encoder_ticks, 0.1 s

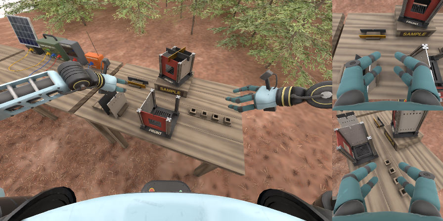R joints 61 104 -63 129 -63 39 -121, 445 -280 256, 54 54 -64, 71 -71 0, 46, tips 19 -31 131, 19 31 131, -19 31 131, -19 -30 131. L joints 92 71 -94 119 -116 50 -53, 559 230 228, 66 -23 -71, -34 -94 -1, 28, tips 18 22 131, 19 -22 131, -19 -22 131, -19 22 131. Torso joints 704. Base. Camera 126 0 596, 60 1 -80, 1 -100 0
2748,3232,1326,3515,1336,2487,674,46,19,-31,131,19,31,131,-19,31,131,-19,-30,131,3095,2860,983,3400,729,2616,1450,28,18,22,131,19,-22,131,-19,-22,131,-19,22,131,704,0,0,2048

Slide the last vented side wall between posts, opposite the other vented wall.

2747,3231,1326,3515,1335,2488,675,46,19,-32,131,19,31,131,-19,31,131,-19,-30,131,3059,2906,971,3325,784,2537,1320,28,18,23,131,19,-23,131,-19,-22,131,-19,23,131,704,0,0,2048
